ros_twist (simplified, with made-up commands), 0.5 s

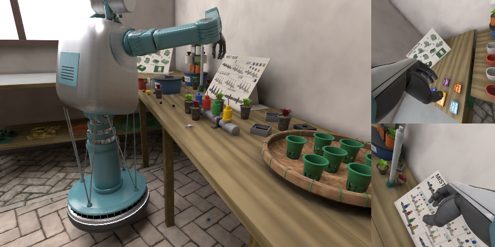R 564 -371 1010, -10 4 -99, 98 -14 -11, 34, tips 15 22 125, 24 71 126, 7 71 125. L 519 439 1112, 0 0 -100, -94 -34 0, 33, tips 15 -23 124, 24 -71 126, 6 -71 126. Base. Camera -590 -1048 1078, 74 58 -34, 62 -78 1

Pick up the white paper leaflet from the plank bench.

right_twist: {linear: {x: 0.075, y: -0.190, z: 0.074}, angular: {x: 0.02, y: 0.09, z: -0.49}}
right_gripper: {position: 0.034}
right_thumb: {thumb_x: 0.000, thumb_y: 0.000, thumb_z: 0.000}
right_index: {index_x: 0.000, index_y: 0.000, index_z: 0.000}
right_middle: {middle_x: 0.000, middle_y: 0.000, middle_z: 0.000}
left_twist: {linear: {x: 0.000, y: 0.000, z: 0.000}, angular: {x: 0.00, y: 0.00, z: 0.00}}
left_gripper: {position: 0.034}
left_thumb: {thumb_x: 0.000, thumb_y: 0.000, thumb_z: 0.000}
left_index: {index_x: 0.000, index_y: 0.000, index_z: 0.000}
left_middle: {middle_x: 0.000, middle_y: 0.000, middle_z: 0.000}
cmd_vel: {linear: {x: 0.000, y: 0.000}, angular: {z: 0.000}}
